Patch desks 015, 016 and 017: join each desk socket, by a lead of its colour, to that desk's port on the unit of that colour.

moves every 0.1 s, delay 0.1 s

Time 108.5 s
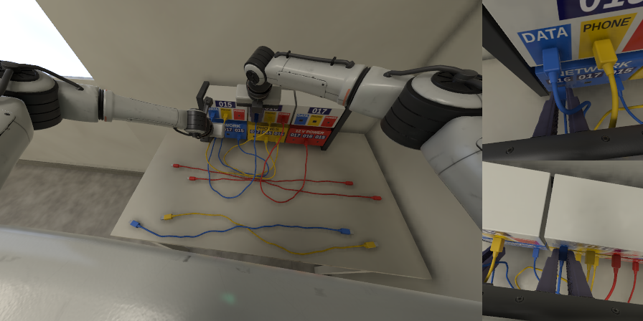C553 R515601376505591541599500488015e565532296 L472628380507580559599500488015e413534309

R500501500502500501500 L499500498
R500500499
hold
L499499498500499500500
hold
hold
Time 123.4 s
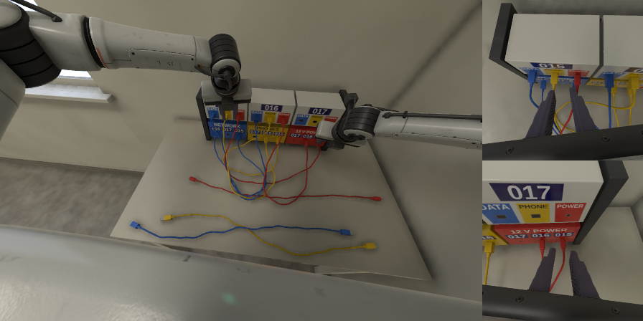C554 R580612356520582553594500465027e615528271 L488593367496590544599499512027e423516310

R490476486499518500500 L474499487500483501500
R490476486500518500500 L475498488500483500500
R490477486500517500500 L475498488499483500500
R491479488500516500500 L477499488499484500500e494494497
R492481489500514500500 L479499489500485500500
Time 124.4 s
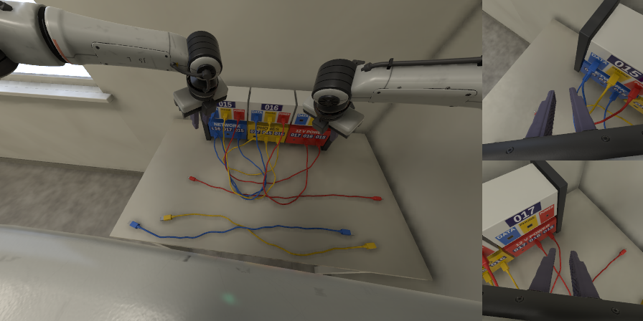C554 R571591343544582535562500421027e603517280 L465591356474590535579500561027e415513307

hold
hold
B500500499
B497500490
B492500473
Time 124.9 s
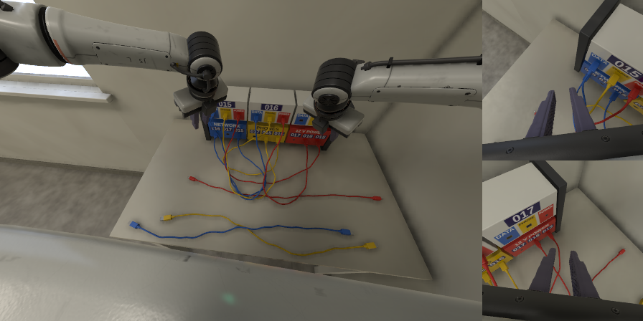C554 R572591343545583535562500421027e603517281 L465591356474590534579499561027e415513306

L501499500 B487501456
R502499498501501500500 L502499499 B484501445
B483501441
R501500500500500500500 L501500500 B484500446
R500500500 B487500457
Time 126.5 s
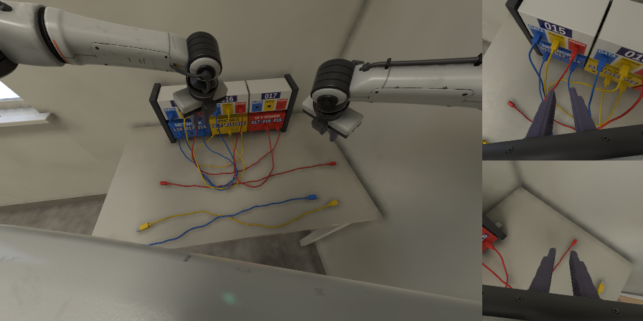C554 R572592343545582534560500420027e602518281 L464591355472590534577500563027e414513306

R510515502500505500500 L473500480502487502500
R512517502500506500500 L469500477502485503500
R513518503500507500500 L466500474502484504500
R514520503500507500500 L465500473502483504500
R515521503500508500500 L465501474501483504500
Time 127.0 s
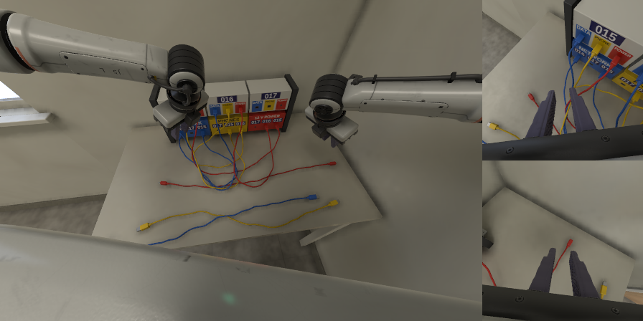C554 R578601345549583528551500414027e602523282 L448591343460587530559499581027e406512303

R516523503500508500500e498510502 L465504474501483504500
R515523504500508500500 L466508474501483504500
R515523504501509500500 L469517477501483504500
R516523503501509500500 L474526481501483504500e498511501
R517523504500508501500 L482535486501483505500
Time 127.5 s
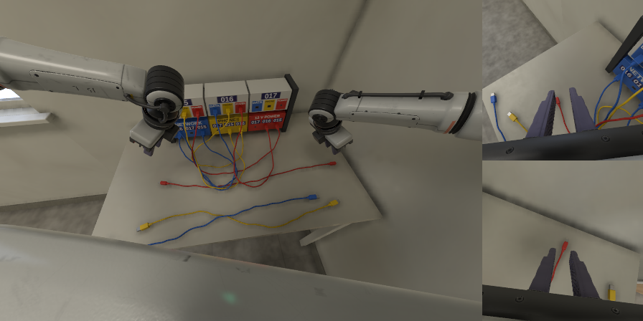C554 R587613346553583520536500407027e601530283 L430595330447583517530499595027e397515299

R516522504500508501500 L489540491500484505500
R514521503500507500500 L494543496500484504500
R512519503500506500500 L498542499500484504500
R511516503500506500500 L500539500500485503500
R510515502501506500500 L501536500500487503500
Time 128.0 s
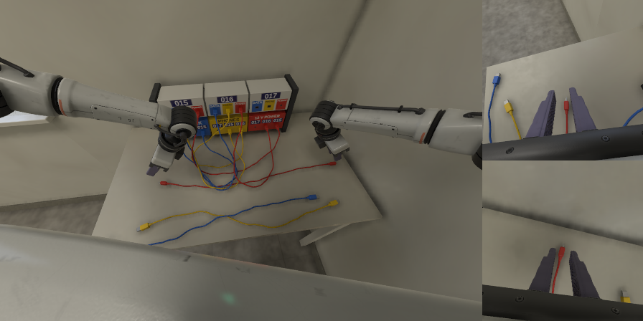C554 R595625348555583512522500402027e598538284 L423617325436577499498500600027e405528305

R509513502501505500500 L500530500500489502500
R508511502500504500500 L500524500500492502500
R505506501 L501513500500495501500
R501502500 L501504500
hold
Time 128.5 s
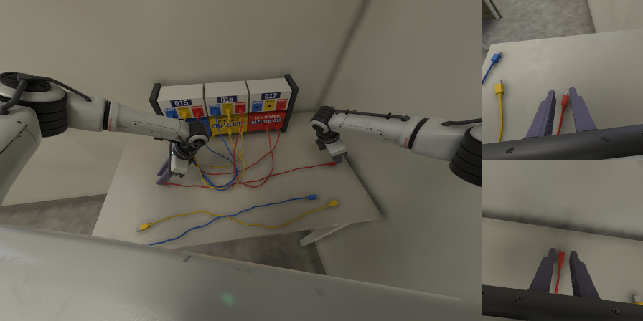C554 R600632349555583507513500401027e595543285 L424631325434574485479500598027e413538308

hold
hold
hold
R500507500e497501501 L500502500500505500500
R500514500500501500500e494505502 L500504500500509500500
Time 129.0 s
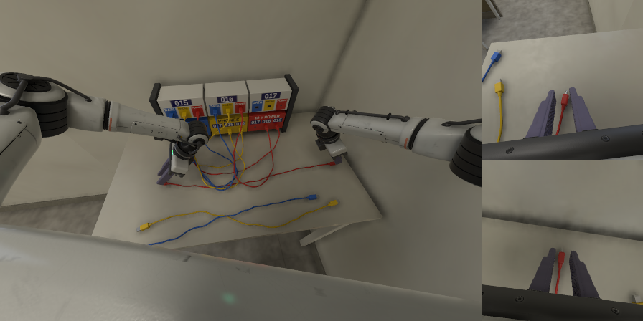C554 R600632349555583508514500401027e596543285 L424631325434574486480500598027e412538308

R499516501 L500505501500512500500
R500514500 L500506501500514499500
R500511500 L500507501500516499500
R500509500 L500508501500515500500
R500506500 L500510500500510500500
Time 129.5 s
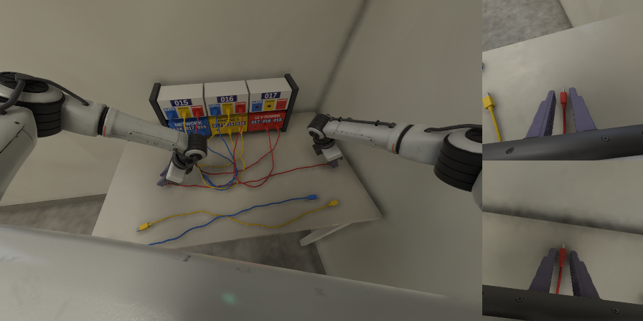C554 R599639349555583507513500401027e592547286 L424634326434575504506500600027e411538307

L500511500
L500511501
L500509501
L500505500
hold
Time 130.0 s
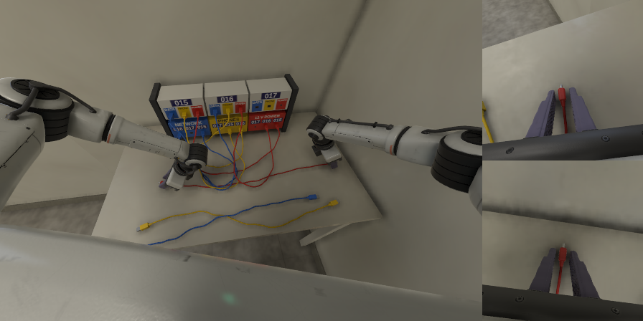C554 R599640349556583507513500401027e592548286 L424640326434575508512500599027e412541308

hold
R500501500500500500481 L500501500500500500481
hold
hold
hold
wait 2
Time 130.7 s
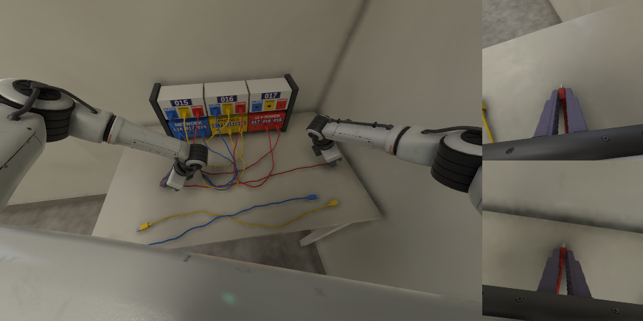C554 R599640349556583507513500401013e592548286 L424640326434574507511500599013e413541308

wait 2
R499496496500498500500 L503495492501503500500
R498491492500495500500 L508489482501505500500e500491501
R498487490500494500500 L511483475500507500500
R498486489500494500500 L514481471499508500500
R497485488500493500500 L518479470499509500500
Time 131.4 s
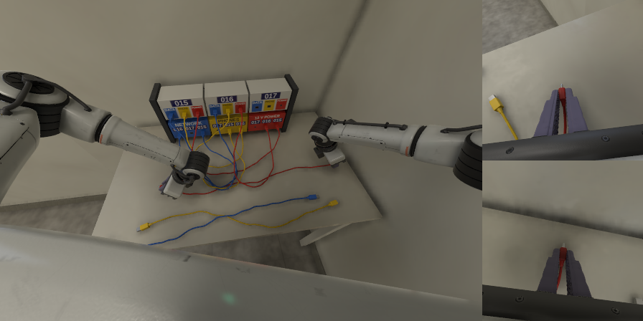C554 R598636346555583512520500402013e597544284 L427634317435575514520499598013e412538308

R496483487499492500500 L526477472500510501500
R495480487499492500500 L535478480500511501500
R494477491500491500500e516481490 L542480489500511500500
R493475498500490500500e511481493 L547482498499511500500e541493509
R492475505499490500500e506483496 L549483503499512500500e551483508
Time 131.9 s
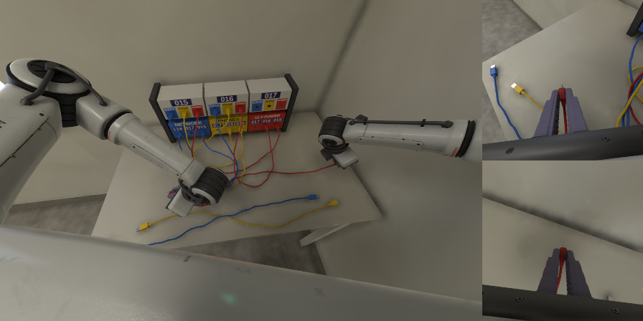C554 R596624340552583521536501407013e607535279 L445622306439575527540499592013e423535311

R493477514499490500500 L550484505500512500500e551481503
R493481520500490500500 L549485506500512500500e548479499
R492483523500490500500 L547484510500512500500e542478496
R493483523500489500500 L546483516500512500500e531484495
R493483524501489500500 L544484522500512499500
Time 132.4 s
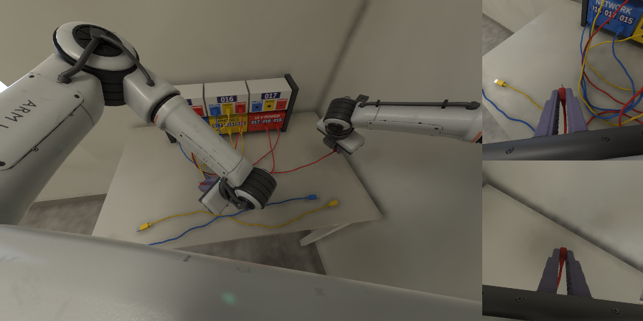C554 R591613349547583530554500416013e607529278 L472613310446574540560500580013e450525312

R493484524501489500500 L541485528500512499500
R493483524500489500500 L537485535500512500500
R494484523500489500500 L532485539501512500500
R493484524500490500500 L529486542501513499500
R493484524501490500500 L526486544500513499500
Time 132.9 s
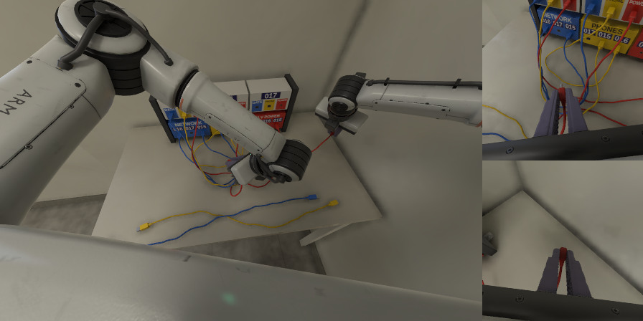C554 R588604362540583539570500429013e606525279 L493605328457574551577500564013e459519310

R493484523501489500500e495492503 L524487545500513500500
R493485522500489500500 L525487545501512500500e499499500
R494485521500490500500 L525487545501512499500e499503501
R495486519500492500500 L524488545500513499500e502500500
R495488517500493500500 L524487544500513500500e504500499
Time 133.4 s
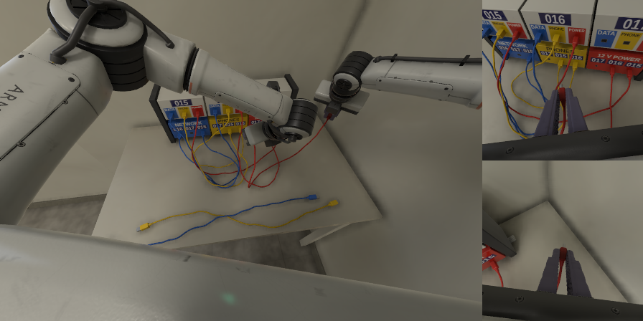C554 R584596374532583546583500444013e603522281 L507598353470575559589500545013e459517309

R495490516501493500500 L525490543501512500500
R496491514501493500500 L523503541501511499500
R497492511500495500500 L518517536501511499500
R498495507500497500500 L510532524501509500500
L504543513500507500500
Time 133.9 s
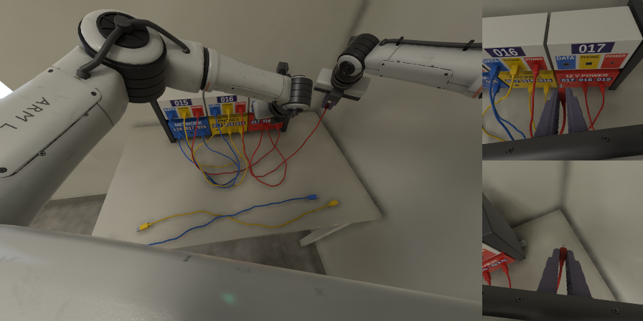C554 R582590382526583550589500454013e600522283 L519599375483574565597500525013e463522309

L501546508500507500500
L499543508500506499500
L498536510500504499500
L498528512500503500500
L499521512500502500500
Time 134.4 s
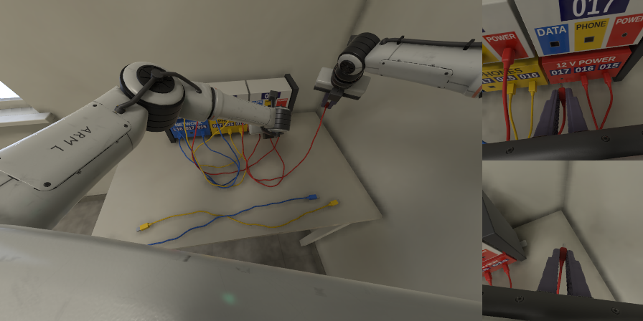C554 R582590382526582550589500454013e600522283 L519620380490574566599500516013e464536309

L499515511500501500500
L499508506500501500500
hold
hold
hold
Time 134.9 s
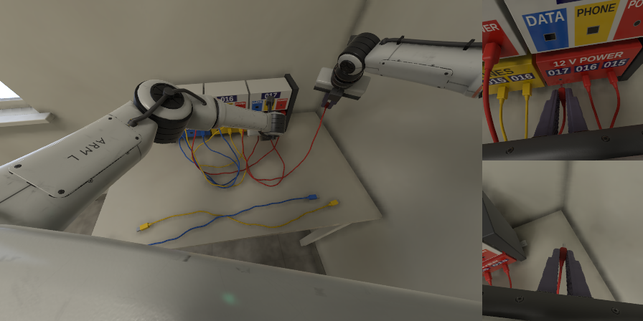C554 R582590382526582550589500454013e600522283 L519627385491574566599500513013e466542308

L499501504
L498502508
L499502508
L500501506
L499500506
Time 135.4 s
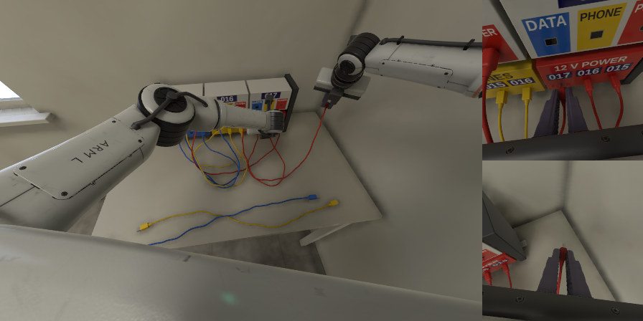C554 R582590382526583550589500454013e600522283 L518628387491574566599500513013e467543307

L499500507
L498500508
L499499509
L498499512
L498499515
